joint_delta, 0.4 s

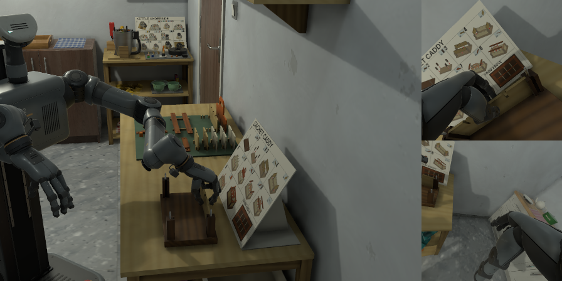R joints 25 65 5 124 62 -98 35, 535 -336 273, 0 0 -100, 100 0 0, 96, tips 17 -13 122, 29 106 123, 6 107 125, -18 107 121. L joints 68 35 -68 78 35 -89 96, 716 132 89, 4 5 -100, -78 -63 -6, 17, tips 17 -30 123, 25 -63 124, 6 -64 125, -13 -40 66. Torso joints 540. Base. Camera 1363 -1011 879, -45 80 -40, 87 49 2

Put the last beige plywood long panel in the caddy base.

L513508517513510478487501t500500501i500500500m500500499r500500500 B500500500
